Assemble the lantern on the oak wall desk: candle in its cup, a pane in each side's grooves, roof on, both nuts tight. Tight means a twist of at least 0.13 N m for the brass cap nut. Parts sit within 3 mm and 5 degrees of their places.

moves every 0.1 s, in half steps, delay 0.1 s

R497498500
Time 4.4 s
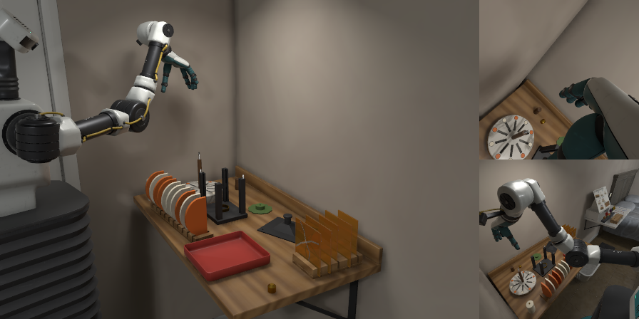C518 R444559655500600500575500566096t515488623i521606624m504606625r487607622l472604602e415571587

hold
Ri501500500r500489501l500498501
R496496498i502500500m501500500r500458494l502476507
Ri502500500m502500500r502437467l506446496
Rm502500500r503449447l507439468
Rr502477457l505461455
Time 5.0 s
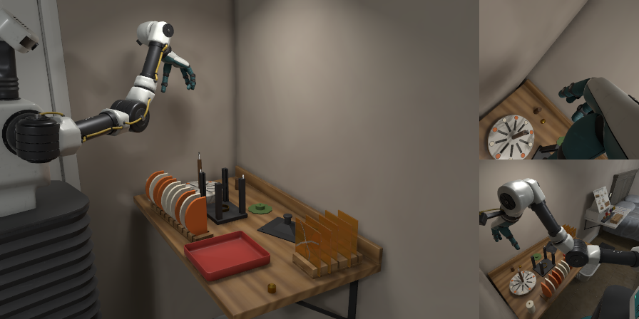C518 R444559655500600500575500566096t515488623i523605624m505606625r488562613l474577609e415571587

Rl501489465
Rr500500496l500500486
Rr500500498l501500497
R497490500r500500498l501500498
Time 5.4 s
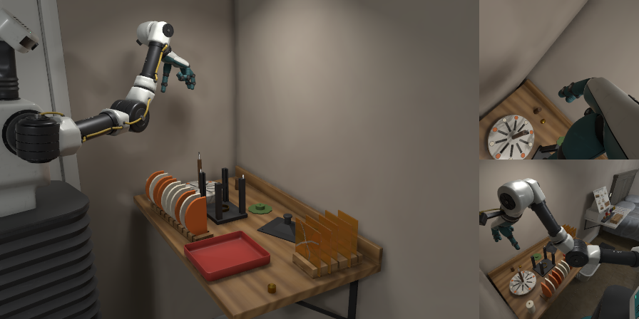C518 R443559655500600500575500566096t515488623i523606624m506606625r490539571l478538563e415571587

R496476498r500500498e497478497
R494460497501500499500r500500498e494460494
R494446497r500500498l500500498e493446493
R493444498499500499500e496440493
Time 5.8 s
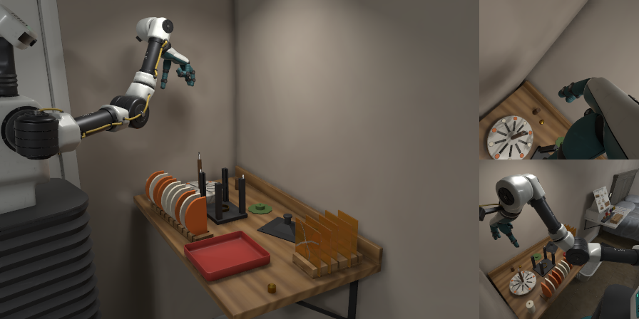C518 R443555655501600500575499566096t515488623i523606624m506606625r490539568l479538561e414566586

R497446500499502499500l500501499e497440494
R497450500r500501499e497448494
R496448498501500499500e497452494
R493446496e496454496
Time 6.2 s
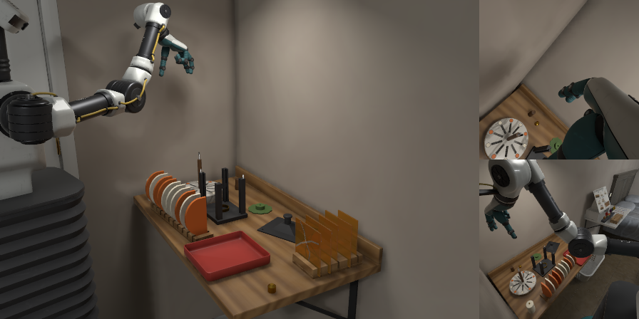C518 R443544655502600500576499565096t515488623i523606624m506606625r490540567l479539560e413554585

R493454496501500499500e494462497
R494474497
hold
hold
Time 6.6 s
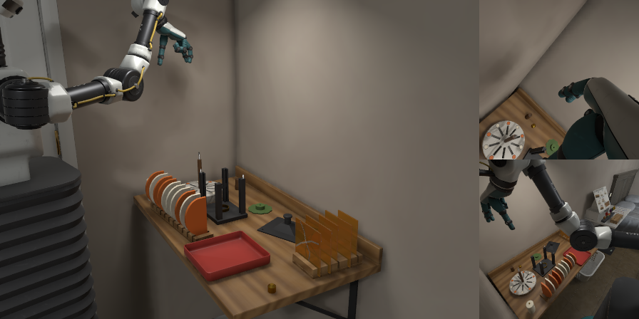C518 R442535654502600501575497566096t515488623i523606624m506606625r490540566l479539560e412546584

hold
hold
hold
hold
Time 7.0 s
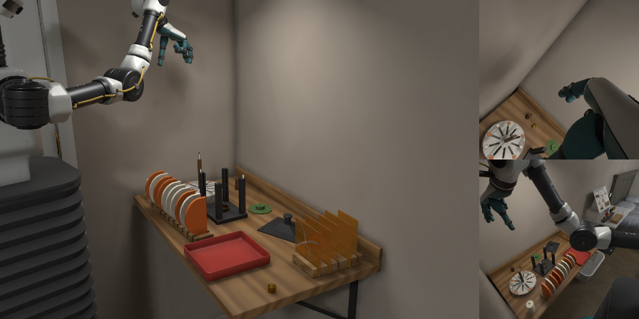C518 R442536654502600501575498566096t515488623i523606624m506606625r490540566l479539560e413546584

R497496500501500499500
R500496503504502499500
R503496503506506500500
R507496504508510500500
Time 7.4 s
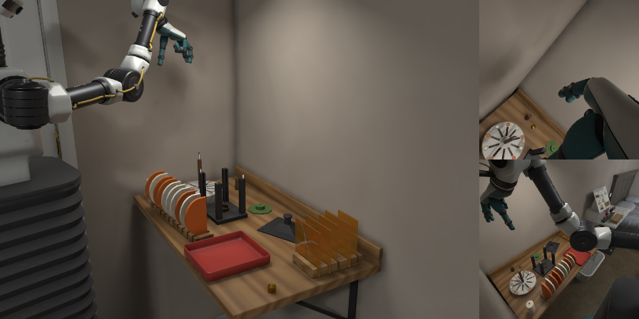C518 R443535654503600502576497565096t515488623i523606624m506606625r490540566l479539560e412547584

R511496506510512499500
R513496507513514499500
R515496507518516499500
R520496509521518499500
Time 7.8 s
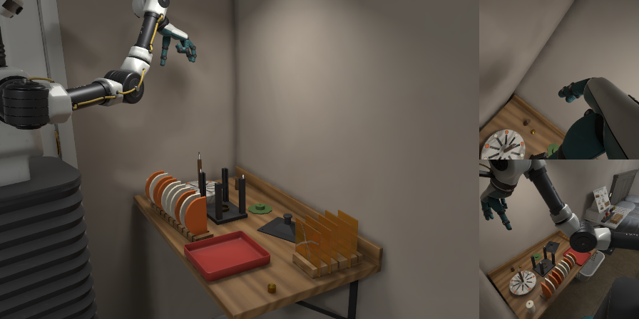C518 R445535656503600509581492558096t515488623i523606624m506606625r490540566l479539560e413548584

R525496509524520499500
R528492509527522499500
R530492508530524499500
R531490509533526499500
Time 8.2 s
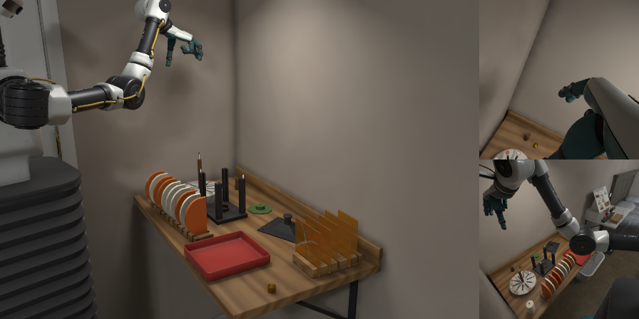C518 R451535659506597525588483544096t515488623i523606624m506606625r490540566l479539560e413553584

R532490508535528499500
R537486504540528501500
R537484501542528501500
R540482495545530498500
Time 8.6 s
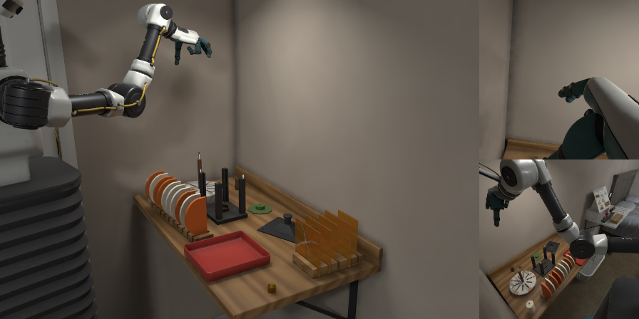C518 R459533661512587547595475521096t515488623i523606624m506606625r490540566l479539560e414559583

R540478492548530498500
R540476487551528498500
R537474481554528498500
R537474475557526499500
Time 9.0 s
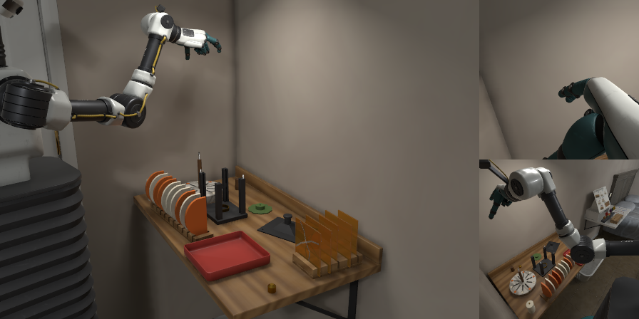C518 R470527660527563573596474488096t515488623i523606624m506606625r490540566l479539560e413569581

R535472470559524499500
R532472467561522497500
R528474462561520497500
R525478460561518497500
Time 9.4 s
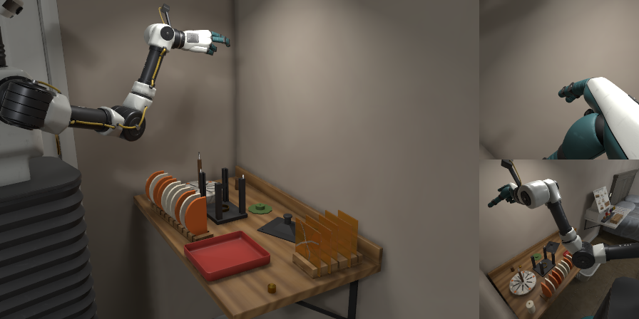C518 R477522655539532586592482465096t515488623i523606624m506606625r490540566l479539560e413576579

R522486460560514496500
R521492461560510496500
R518500464558506497500
R516508468555504497500
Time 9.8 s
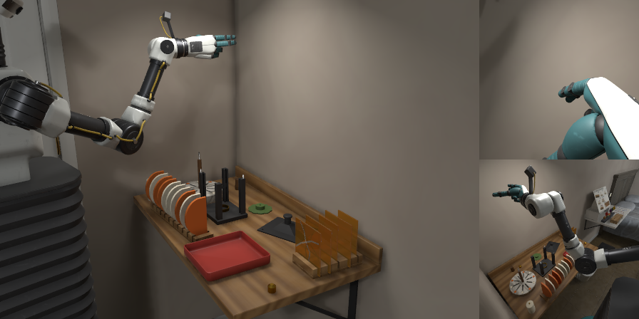C518 R484517646549493587587499451096t515488623i523606624m506606625r490540566l479539560e411585575

R516516471552500497500
R515520475551496496500
R513522479550492491500
R508524482547488488500
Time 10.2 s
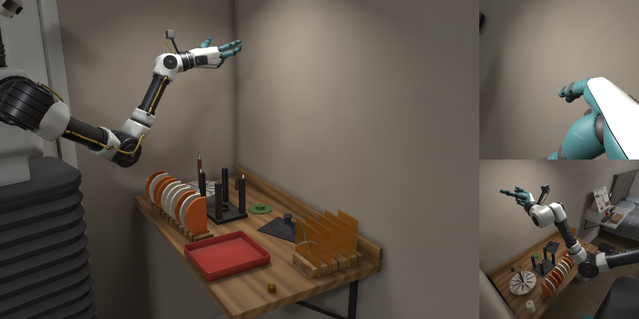C518 R488519640548460578587516454096t515488623i523606624m506606625r490540566l479539560e410594570

R502528484543482484500
R495528489539478480500
R486528497530474477500
R474522505518474469500
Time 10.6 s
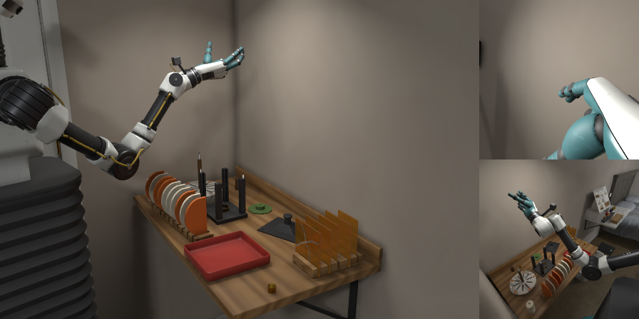C518 R489524636534433566594518470096t515488623i523606624m506606625r490540566l479539560e409601564

R464514515500478459500
R457508527484486449500
R452504537470496440500
R446504548458504432500
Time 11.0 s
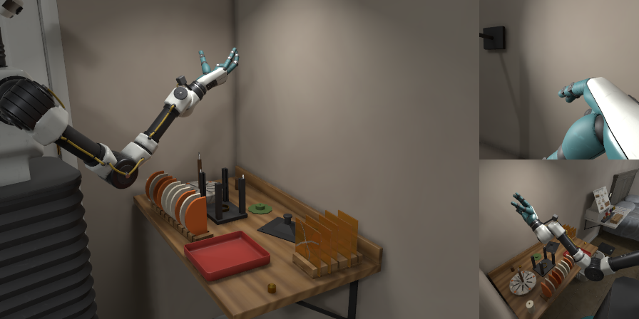C518 R481528639503426568599491486096t515488623i523606624m506606625r490540566l479539560e409606559

R445510552452510427500
R446526554448512422500
R453538553448512422500
R461552549450510424500
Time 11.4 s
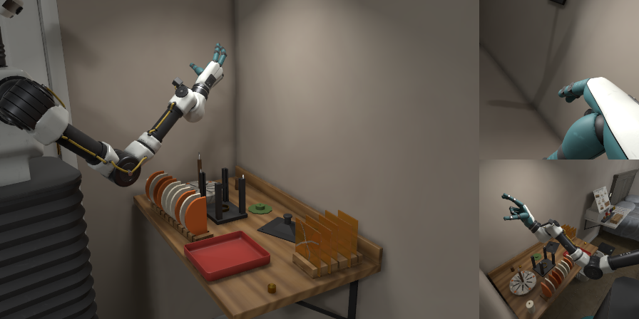C518 R470533650477458588580441493096t515488623i523606624m506606625r490540566l479539560e412604559

R468566544449508427500
R475576535449506429500
R485582525448504434500
R493586515448500436500
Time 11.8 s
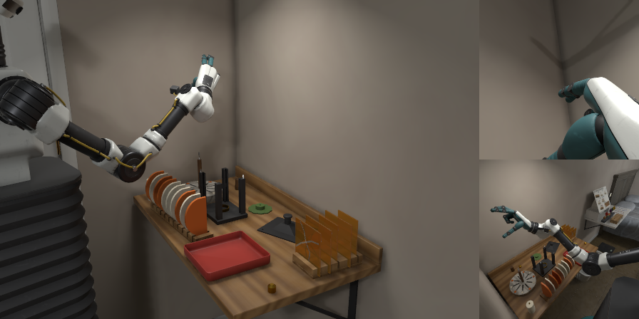C518 R463551661474512596534408521096t515488623i523606624m506606625r490540566l479539560e416600560

R498586504450498442500
R506586494452496446500
R510584485453494451500
R515580475453492454500
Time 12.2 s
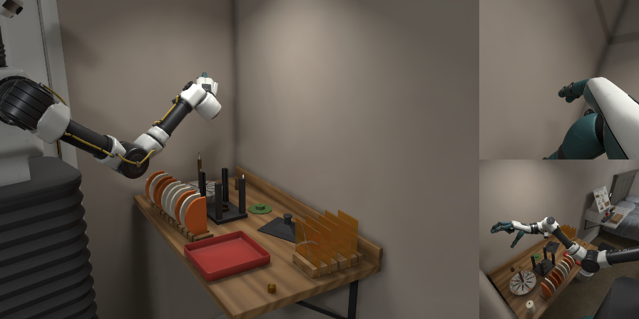C518 R465572661486553583496415553096t515488623i523606624m506606625r490540566l479539560e419597560

R518576469454492458500
R519568462456490462500
R519562459458490468500
R520554454460490472500
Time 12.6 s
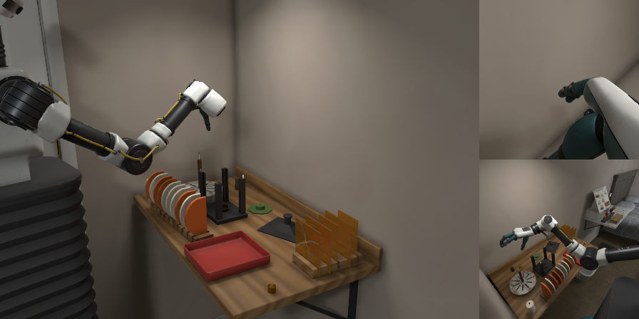C518 R469587654499576565473438573096t515488623i523606624m506606625r490540566l479539560e421595561

R518546452462490475500
R518540452465492478500
R517534454468492481500
R512528455469492485500
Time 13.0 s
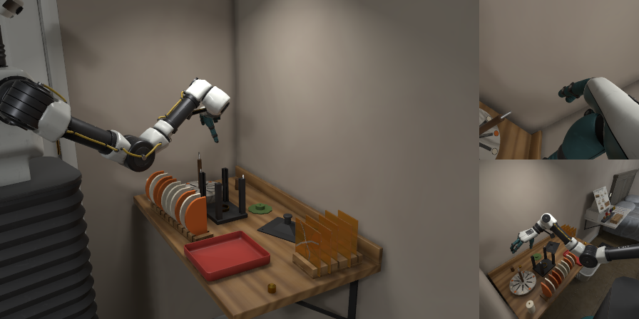C518 R474599643511590543459465584096t515488623i523606624m506606625r490540566l479539560e422593561

R511520459472492488500
R511516462475492488500
R508512465479494490500
R505510470482496492500
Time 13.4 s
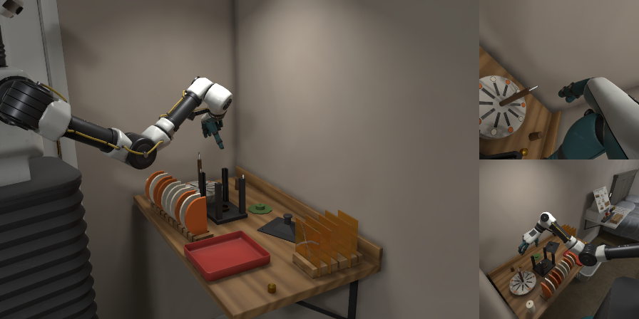C518 R478604634518595525451487586096t515488623i523606624m506606625r490540566l479539560e424591561

R503506475485496495500
R502502482489496497500
R502500487494498497500
R499498493496500498500
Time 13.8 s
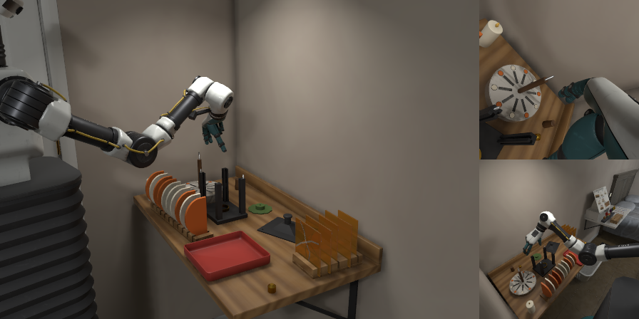C518 R479607628521597515448498586096t515488623i523606624m506606625r490540566l479539560e424590561

R497498497
hold
hold
hold
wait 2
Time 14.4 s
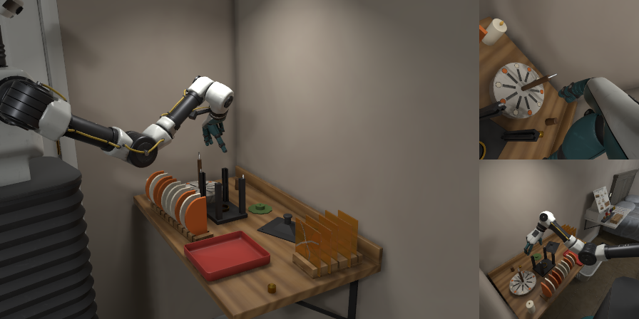C518 R480607627522597513448500586096t515488623i523606624m506606625r490540566l479539560e424590561

R494492500
hold
hold
hold
B499499503
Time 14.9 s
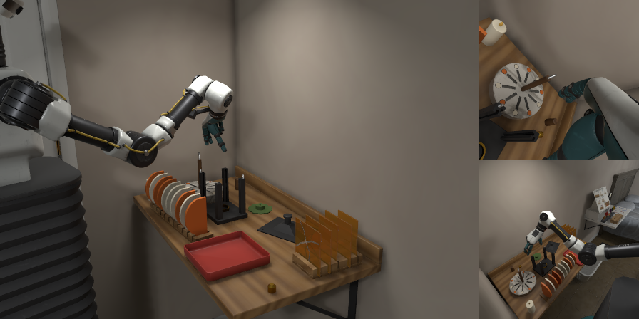C518 R479607627522597513448500586096t515488623i523606624m506606625r490540566l479539560e424590561

B494497513
B488494528
B482490543
R493494496 B477487555
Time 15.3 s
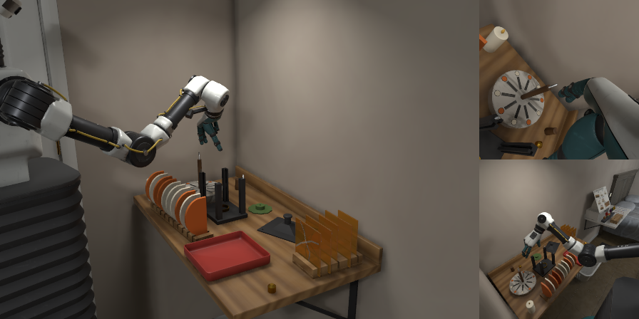C518 R473607632521597514443500582096t515488623i523606624m506606625r490540566l479539560e422591562

B474485563
B472483569
B472483568
B472484567
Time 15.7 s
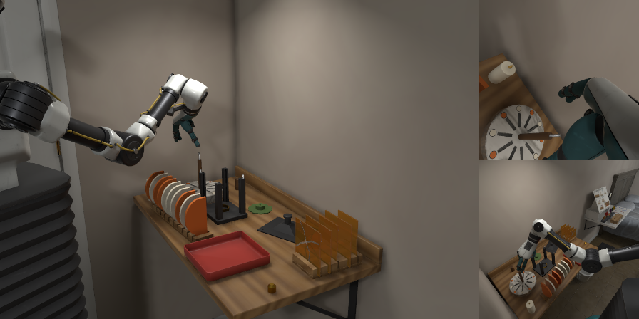C518 R449606642518597518428500570096t515488623i523606624m506606625r490540566l479539560e414591565

B476486559
B480488549
B485492535
B492496520
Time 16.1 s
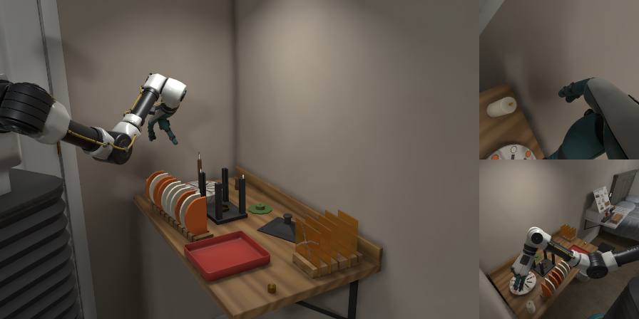C518 R427606647515597521418500557096t515488623i523606624m506606625r490540566l479539560e405590566

hold
hold
hold
hold
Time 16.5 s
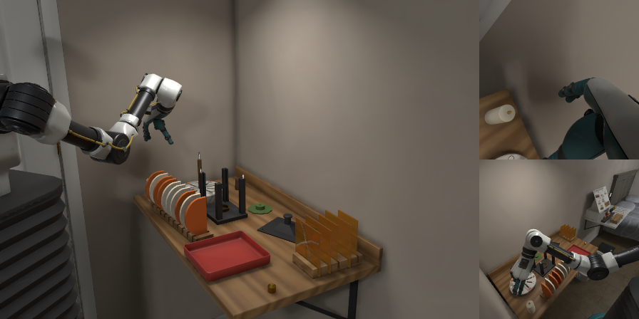C518 R425607649514597521416500555096t515488623i523606624m506606625r490540566l479539560e403590566

hold
hold
hold
hold
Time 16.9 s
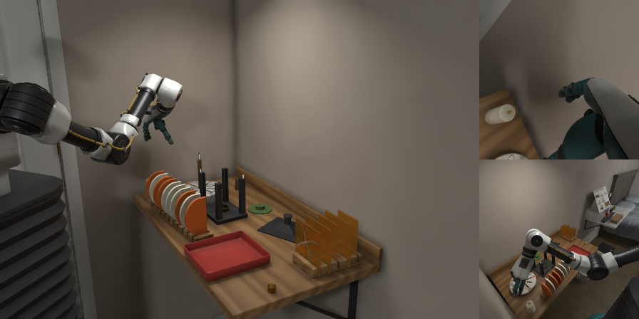C518 R425607648514597521417500555096t515488623i523606624m506606625r490540566l479539560e403590566

hold
hold
R486510500t500504501i500494501m500495500
R474526502t500512501i500485501m500488500
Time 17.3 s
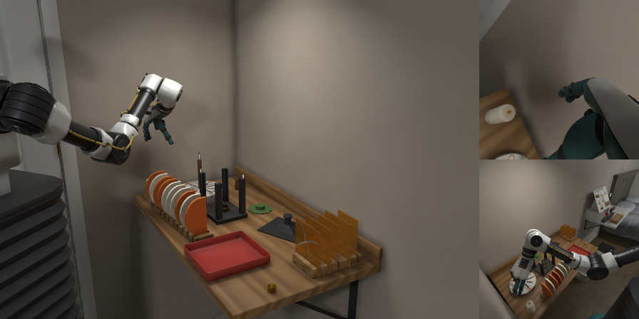C518 R425607648514597521417500555096t515488623i523605624m506606625r490540566l479539560e403590566

R463548505499500501500i501486501m500488500
R460562505496500501500t500513500i501489500m500488500
R462578503494500503500t500512500i500496500m500488500
R470584504496500504500t500506500i500496500m500494500
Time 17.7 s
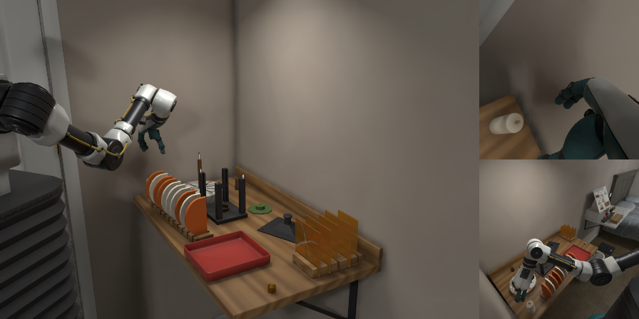C518 R417620650513597519416500555069t515505624i524588626m506589625r490540566l479539560e397596564

R482580501t500506500i500496500m500495500
R492564500t500503500i500496500m500497500
R496544498t500505500i500499500l500500499
R496526498t500514499i499495500m500493499r500500497l500500498
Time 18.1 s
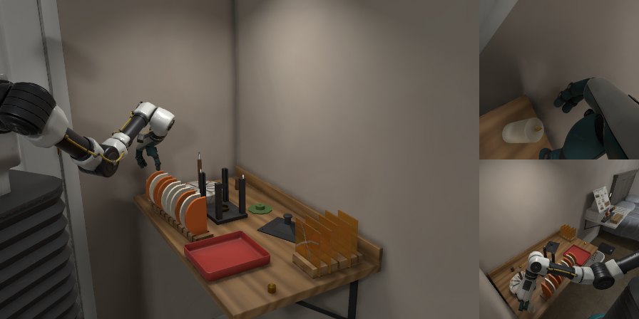C518 R415634650511598518417500555059t515510624i524584626m506584625r490540566l479539560e395599562

R496510498t499500500i500499500m500499500r500500499l501500500
Rt500496500m500501500r500500501l500500501
R499498499
Rr500500501
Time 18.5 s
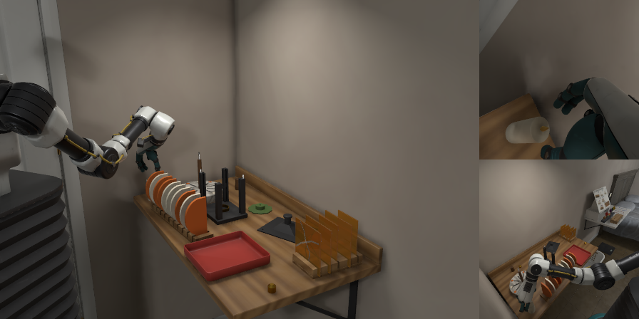C518 R414637650511598518417500555056t515512624i524583626m506582625r490540566l479539560e395600561

Rt500499500
hold
R497498500
R497512500499500499500
R497528500
R497536500
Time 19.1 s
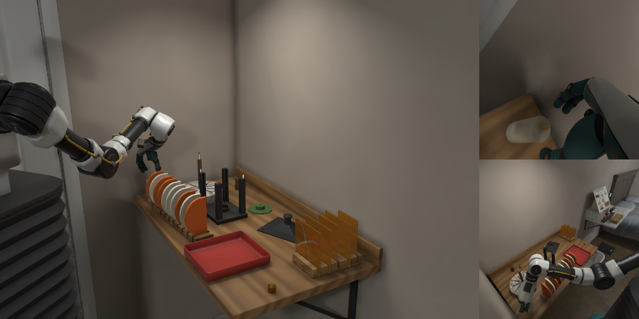C518 R415638650512598518417500555058t515510624i524583626m506583625r490540566l478539560e395599562

R499536499
R497530497500500500500
R497524497
R497512497
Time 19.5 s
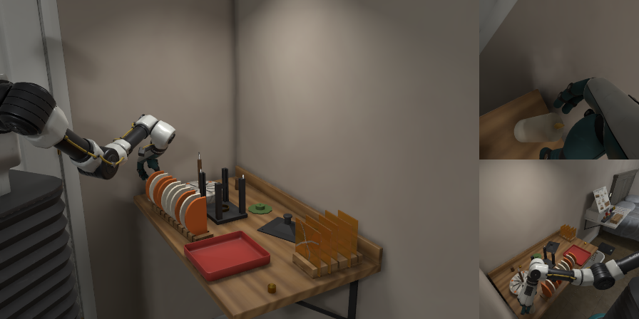C518 R415646650512598517417500555058t515510624i524583626m506583625r490540566l478539560e395600561

hold
R497496500
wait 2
Rt502515500i498493500m498495501
Rt500513501i500496501m497496502
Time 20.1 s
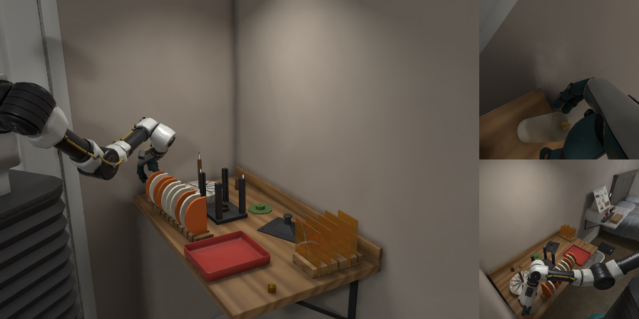C518 R415648650512598517417500555058t515510624i524583626m506583625r490540566l478539560e395600561

Rt501515500i500491499m498491498
Rt501515499i500491499m499491498
Rt502515498i499491499m500491498
Rt502517497i499491498m500491497
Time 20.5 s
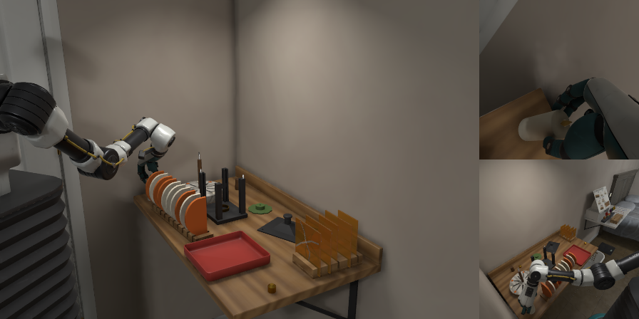C518 R415648650512598517417500555034t516526625i523575625m503574625r490540566l478539560e395600561

Rt501517496
Rt500518496m501492497
Rt498518496m501493498
hold
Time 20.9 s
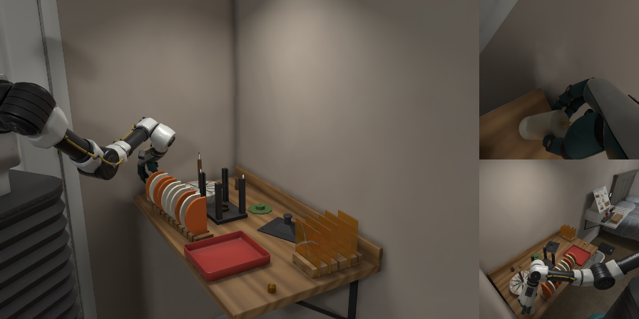C518 R415648650512598517417500555032t517526625i523574625m503573624r490540566l478539560e395600561

hold
hold
R499480499
R499460499
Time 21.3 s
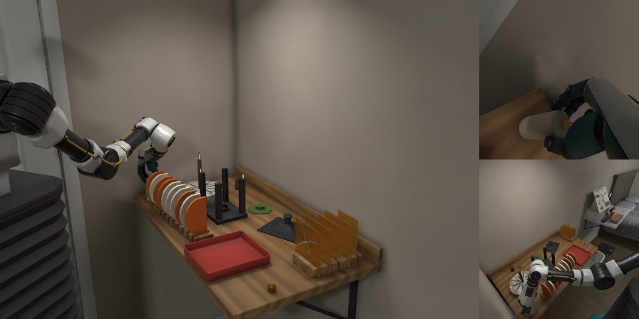C518 R415648650512598517417500555033t514527626i523574625m503574624r490540566l478539560e395600561

R504434496500502500500
R514418489500504500500
R533410480500508500500
R550412472500510500500
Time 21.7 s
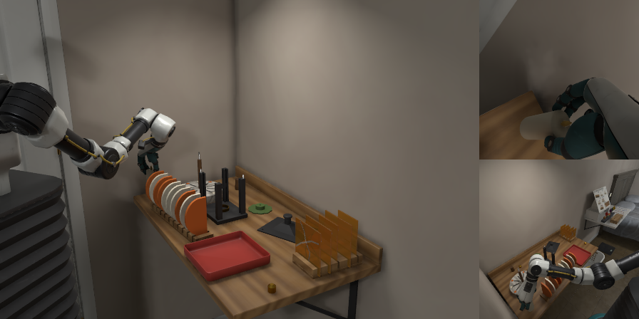C518 R416636649512598517417500556033t514527626i523574625m503574624r490540566l478539560e396600561

R566416465500514500500
R570426461500514500500
R575434459497516500500
R577438457497520500500
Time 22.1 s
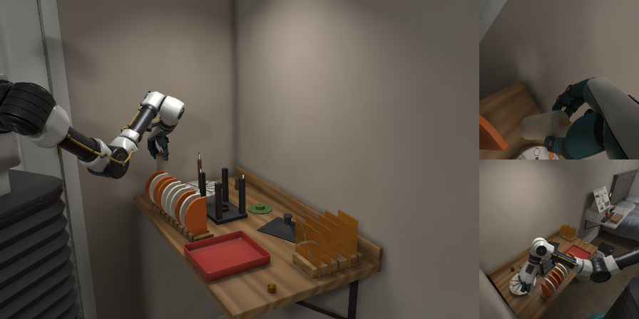C518 R429620642514598516423500564032t514527626i523574625m503574624r490540566l478539560e405599559

R582440455500522500500
R583446454500522500500
R585450453500520500500
R587454453500520500500
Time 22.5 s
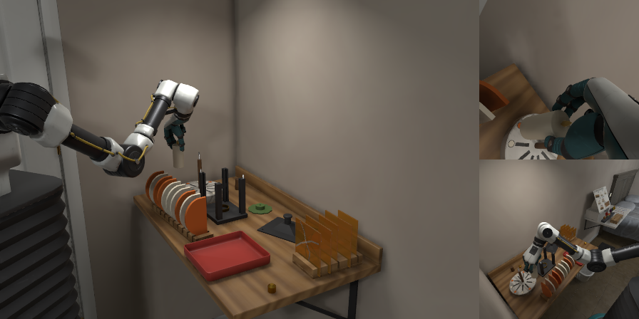C518 R447608633516598513433500574032t514527626i523574625m503574624r490540566l478539560e417597554

R587458453500518500500
R589460451499516499500
R590466450499514499500
R588470450500512500500
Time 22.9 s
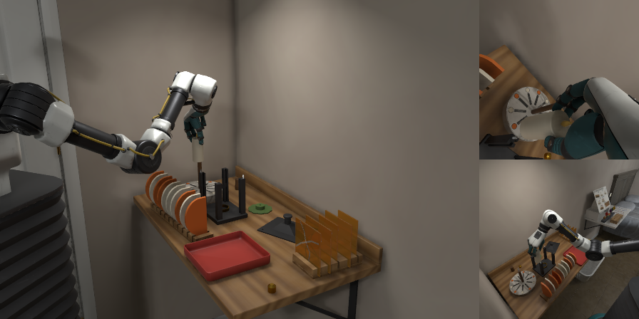C518 R466600623517598511443501582032t514527626i523574625m503574624r490540566l478539560e431592547

R580484454501508499500
R565504463501506499500
R536530480
R512552492
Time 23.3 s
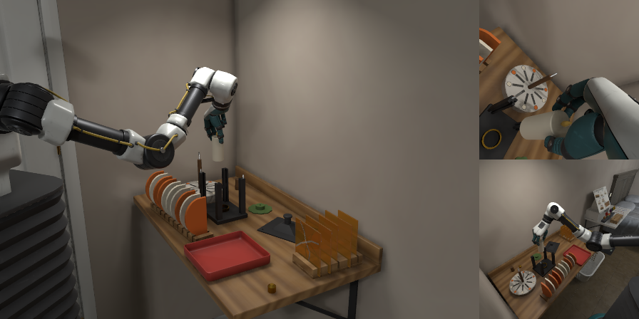C518 R484599614518598510449500586032t514527626i523574625m503574624r490540566l478539560e441587539

R496562498
R496560498
R496546498
R497530497
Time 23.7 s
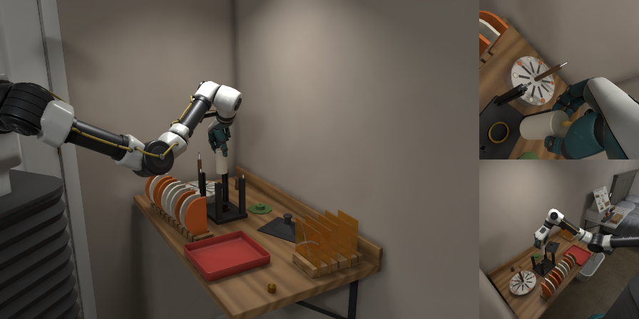C518 R485610613518598510449501586032t514527626i523574625m503574624r490540566l478539560e440591537

R496512498
hold
hold
hold
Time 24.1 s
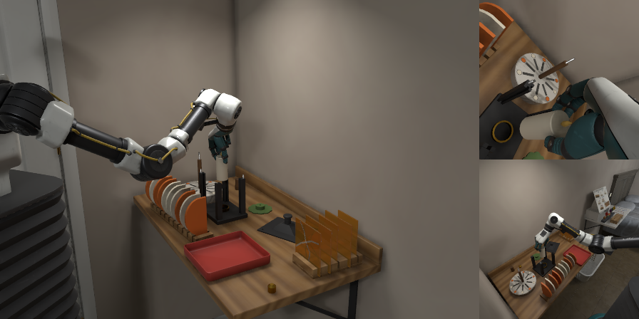C518 R485615613518598510449501586032t514527626i523574625m503574624r490540566l478539560e439593536

R496510498
R496524498497500500500
R496542498
R494550500499500499500
